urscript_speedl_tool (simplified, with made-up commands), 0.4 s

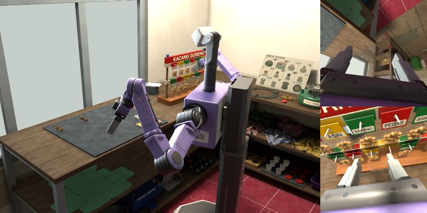R 286 604 2295, -54 65 54, 71 -1 71, 61. L -198 589 1233, -50 87 3, -6 0 -100, 94. Base. Camera 1621, 1 37 93, 100 -1 0

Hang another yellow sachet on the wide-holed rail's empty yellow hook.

right: speedl(in_tool([-0.047, -0.236, -0.010, 0.00, -0.49, -0.02]), a=5)
right: rq_move(77)
left: speedl(in_tool([0.000, 0.000, 0.000, 0.00, 0.00, 0.00]), a=5)
left: rq_move(0)
set_base([0.000, 0.000, 0.000])
